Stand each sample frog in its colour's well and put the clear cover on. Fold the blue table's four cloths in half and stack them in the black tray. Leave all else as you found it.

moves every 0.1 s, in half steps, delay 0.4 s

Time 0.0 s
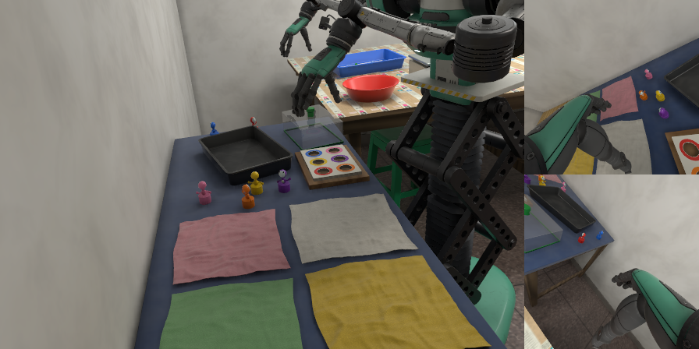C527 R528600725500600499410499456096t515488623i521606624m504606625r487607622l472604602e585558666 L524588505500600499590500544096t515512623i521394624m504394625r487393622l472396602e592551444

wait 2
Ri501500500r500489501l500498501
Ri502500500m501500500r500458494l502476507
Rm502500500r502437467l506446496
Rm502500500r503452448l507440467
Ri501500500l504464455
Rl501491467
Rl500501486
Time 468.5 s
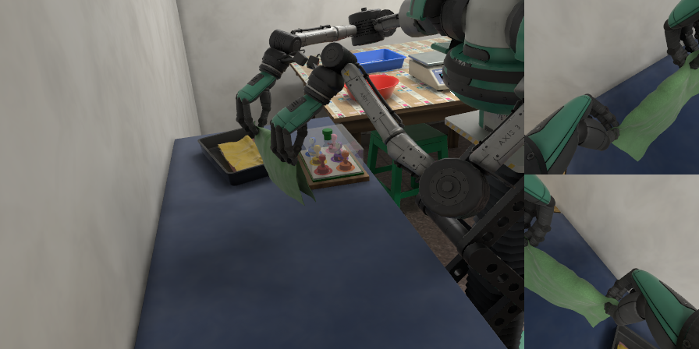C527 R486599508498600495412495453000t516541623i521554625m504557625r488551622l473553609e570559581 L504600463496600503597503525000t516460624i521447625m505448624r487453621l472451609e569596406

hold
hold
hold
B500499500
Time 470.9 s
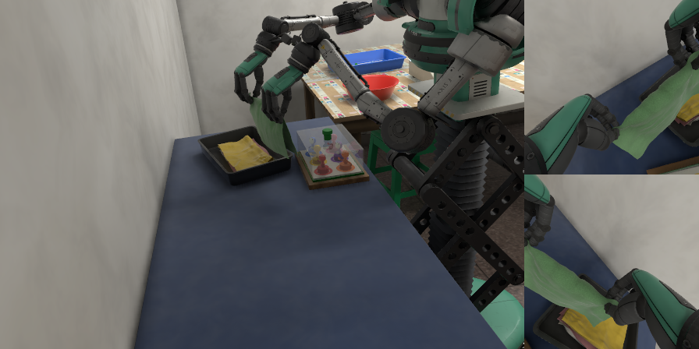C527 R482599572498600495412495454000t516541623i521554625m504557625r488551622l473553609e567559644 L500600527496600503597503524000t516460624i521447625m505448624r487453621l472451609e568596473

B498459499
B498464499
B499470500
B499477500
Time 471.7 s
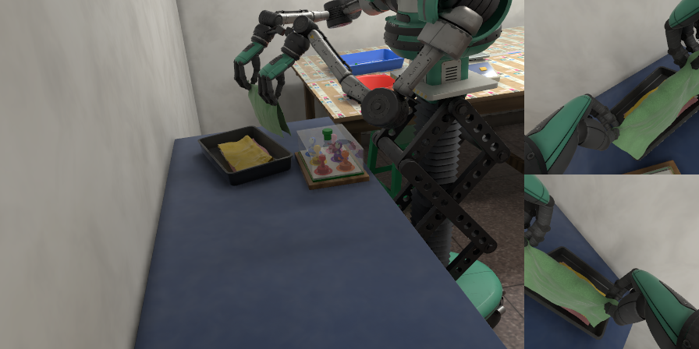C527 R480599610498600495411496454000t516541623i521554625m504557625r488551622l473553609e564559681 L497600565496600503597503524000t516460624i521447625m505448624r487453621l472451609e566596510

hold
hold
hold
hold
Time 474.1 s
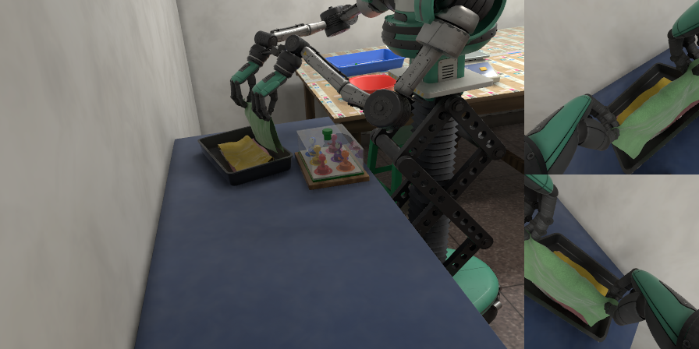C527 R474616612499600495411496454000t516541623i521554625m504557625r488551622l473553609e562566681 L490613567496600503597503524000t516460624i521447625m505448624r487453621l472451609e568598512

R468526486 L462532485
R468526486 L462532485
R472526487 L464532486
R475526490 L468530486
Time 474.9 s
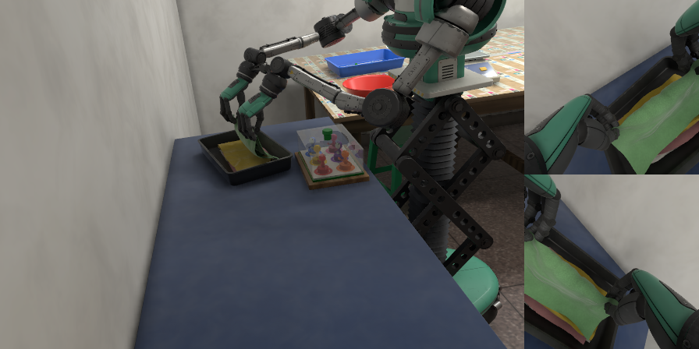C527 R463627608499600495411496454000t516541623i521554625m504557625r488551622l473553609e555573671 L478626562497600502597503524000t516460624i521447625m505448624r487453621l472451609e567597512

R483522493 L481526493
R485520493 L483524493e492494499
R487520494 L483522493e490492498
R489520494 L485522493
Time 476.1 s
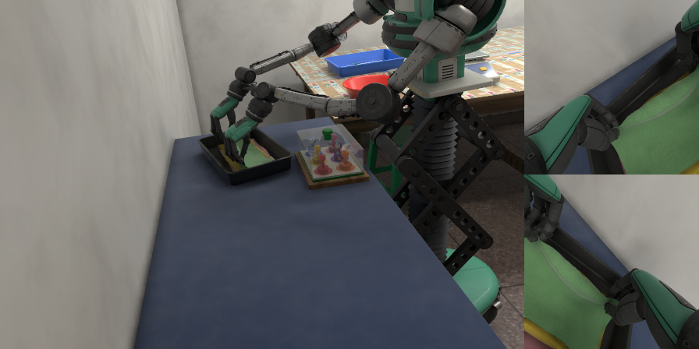C527 R453641604498600495411496454000t516541623i521554625m504557625r488551622l473553609e548579659 L467641557496600503597503524000t516460624i521447625m505448624r487453621l472451609e563594513

R496500499t500505499m500499500 L500500500
R492500497t500500499i500500499m500503500r499505500l499505501 L496500499t500499499i500501499m499497500r500495501l499495501
R489500494t500489501i500510500m500510500r499514501l499512501 L494498497t499508500i500491500m499489501r500490500l499487501
R489500494t500482502i500516501m500513501r500517500l500515500 L494498497t499515501i500486500m500485501r499478502l499482500
R487498494t500484502i500514501m500511501r501511499l500510500 L494498497t499514501i500486500m500487500r500484500l501485500
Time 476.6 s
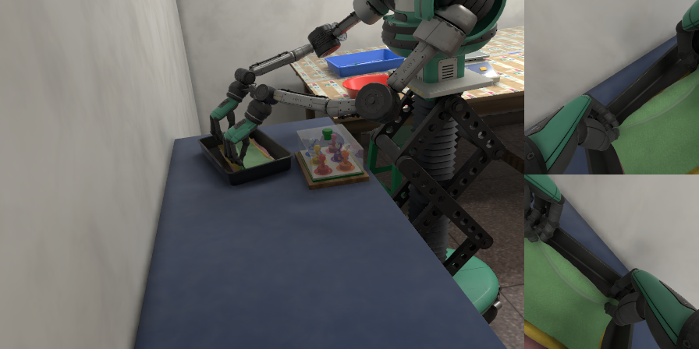C527 R453641604498600495411496454000t516541623i521554625m504556625r488551622l473553609e548579658 L466642557496600503597503524000t516460624i521447625m505448624r487453621l472451609e563594514

R485496493r501508499l500510499 L492496497i500492500m500493500r500490499l501492499
R485494495 L494490497r501497499l501495499
R485490493 L494486499
R489486496 L496482499r500499500
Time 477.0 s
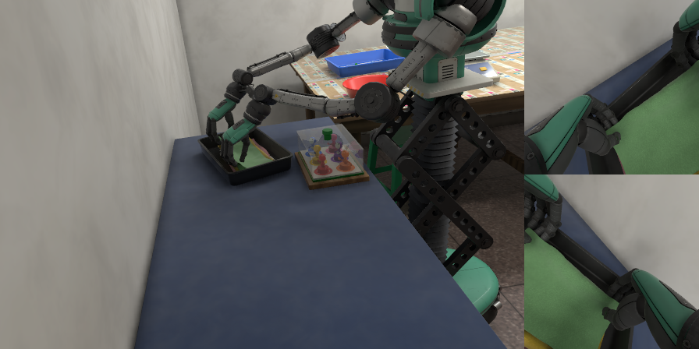C527 R451641603498600495411496454024t515528624i521567626m504568625r487566622l472566610e547579656 L465642557496600503597503524020t515470624i521436625m504435625r487436623l471435610e562594514

R490478496 L498476500
R492472499 L500470498
R494464497 L502464500
R498456498 L502458500
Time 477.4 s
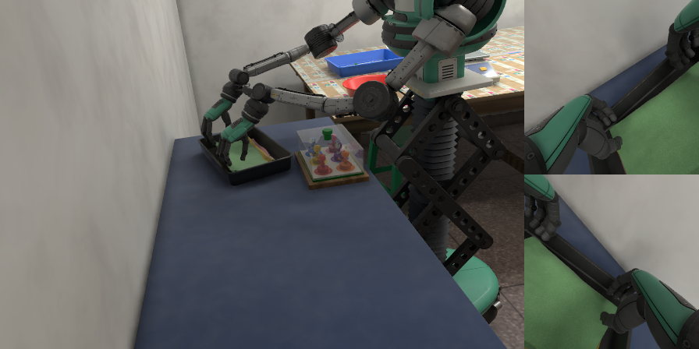C527 R447640602498600495411496454033t515523625i521571626m504571626r488572621l472574609e545578653 L464640556496600503597503524029t515476624i521431625m504431625r488431622l472428609e561593514

R500450500e493480515 L504452501
R502448502 L506448501
R506452503 L510450504
R508456501 L510458504
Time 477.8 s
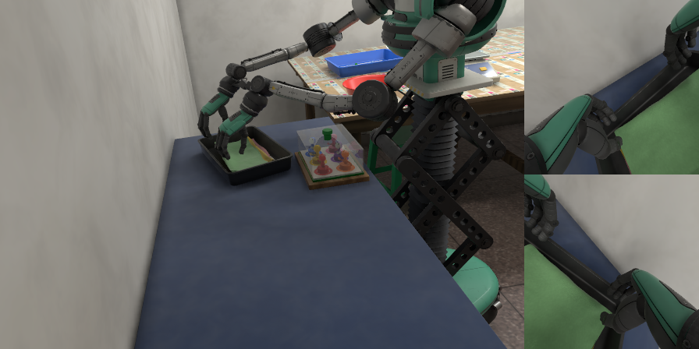C527 R446634601498600495411496454033t515523625i521571626m504571626r488572621l472574609e543577653 L464634556496600503597503524030t515476624i521431625m504431625r487430622l472428609e561592513

R508466501 L510466504
R506480501 L506480501
hold
hold
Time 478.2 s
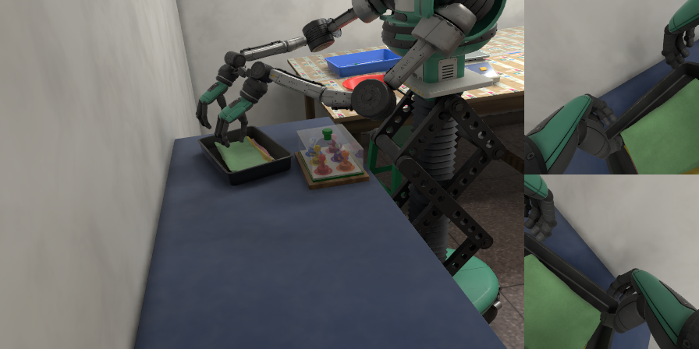C527 R447625602498600495411496454033t515523625i521571626m504571626r488572621l472574609e543573656 L465624557496600503597503524030t515476624i521431625m504431625r487430622l472428609e560591513

R500500500
hold
R502494502t500496500i500504500m500504500r500504500l500504500 L502494500t500506500i500494500m500494500r500494500l500494500
R503486505t500490500i500510500m500510500r500510500l500509500 L504486501t500512500i500488500m500488500r500489500l500489500
R505474509t500485500i500515500m500514500r500513500l500514500 L508474499t500516500i500484500m500484500r500484500l500485500
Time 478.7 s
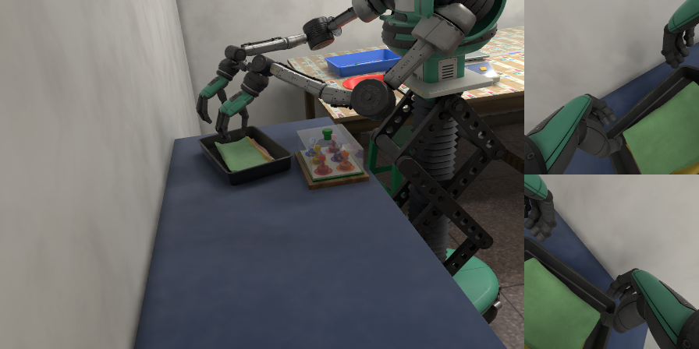C527 R448621602498600495411496454033t515523625i521571626m504571626r488572621l472574609e543572658 L466621557496600503597503524030t515476624i521431625m504431625r487430622l472428609e560591512

R508460514t500483500i500517500m500516500r500515500l501512499 L513464498t500517500i500483500m500483500r500485500l501487499e493494485
R511448520t500483500i500517500m500517500r500517500l501511497 L521452497t500517500i500483500m500483500r500484500l501488498e489486472
R518440525t500484499i499513500m500517499r500514500l500511496 L527444499t501515500i500485500m500483500r500484500l500489496e489484472
R523438532t500486498i500513498m500514499r500512500l500510496 L535438500t500514499i500490500m500486500r500486500l500489495e491484472
R530442536r500507500l499508496 L542444503i500495500r500490499l499491496e488482465
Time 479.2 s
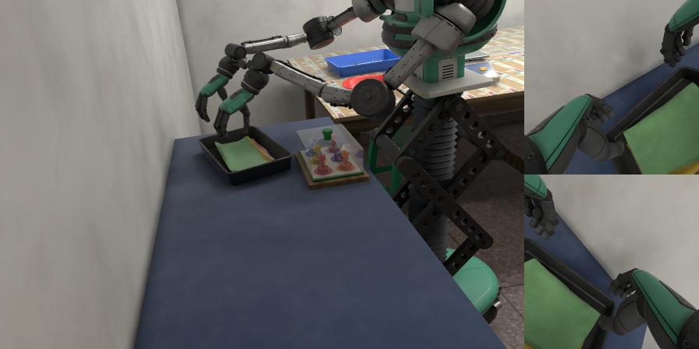C527 R448619603498600495411496454053t515513625i521581626m504581626r488581622l472584609e544571659 L467619557496600503597503524052t515487624i521419625m504419625r487419622l472416609e559591512

R536446541m500504500r500506500l499505497 L546448502i500496499e485474457
R542452542 L550452503e485470455
R543456544 L555454501e490474462
R545462544 L558460504e496488475
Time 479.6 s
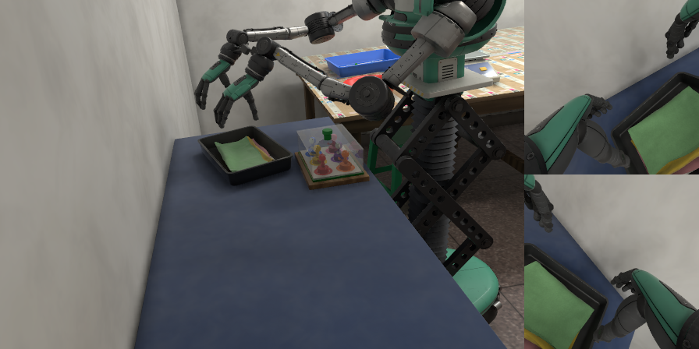C527 R451608607498600495411496454095t515492624i521601625m504603625r488601622l472599605e546568666 L472608557496600503597503524095t515508624i521398625m504397625r487398622l472401605e557588507

R543464544 L554464503
R538468539 L548468504
R531472532 L540472503
R526478525 L534478504
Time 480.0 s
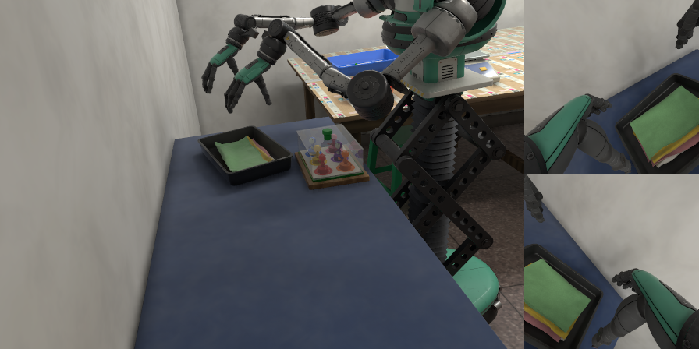C527 R459598616498600495411496454096t515488623i521606624m504607625r488607622l472601604e552563675 L481598557495600503597504524096t515512623i521394624m504394625r487393621l472397603e555583499

R519482518 L524482502
R514488513 L516488501
R509494508 L510492500
hold
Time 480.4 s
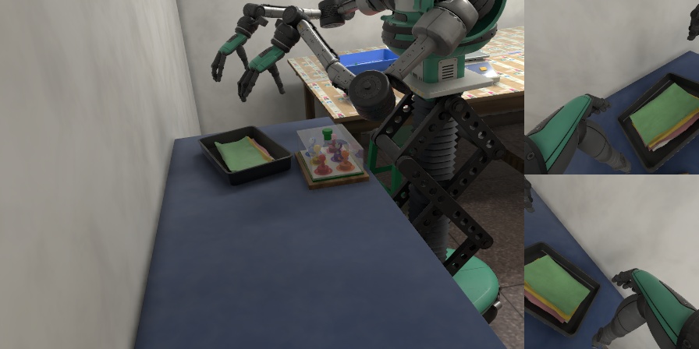C527 R467592624498600495411496454096t515488623i521606624m504607625r488607622l472601604e560559683 L491592558496600503597504524096t515512623i521394624m504394625r487393621l472397603e555583497

hold
hold
hold
hold
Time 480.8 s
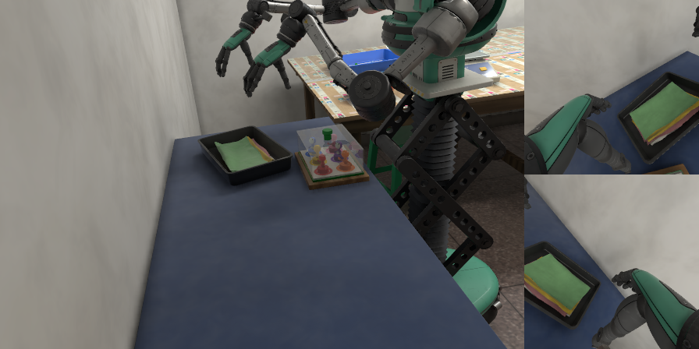C527 R470589626498600495411496454096t515488623i521606624m504607625r488607622l472601604e563557685 L495589558496600503597503524096t515512623i521394624m504394625r487393621l472397603e555583497

hold
hold
hold
hold
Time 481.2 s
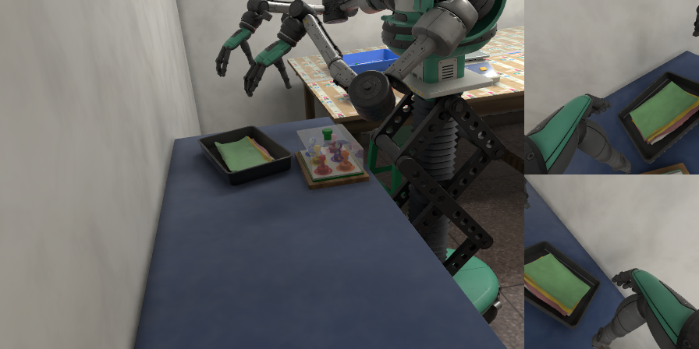C527 R470589627498600495411496454096t515488623i521606624m504607625r488607622l472601604e563557685 L495589558496600503597503524096t515512623i521394624m504394625r487393621l472397603e555583497

hold
hold
hold
hold
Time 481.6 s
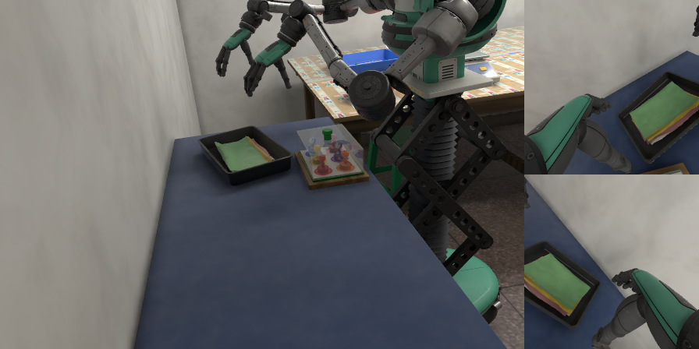C527 R470589627498600495411496454096t515488623i521606624m504607625r488607622l472601604e563557685 L495589558496600503597503524096t515512623i521394624m504394625r487393621l472397603e555583497

hold
hold
hold
hold
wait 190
done
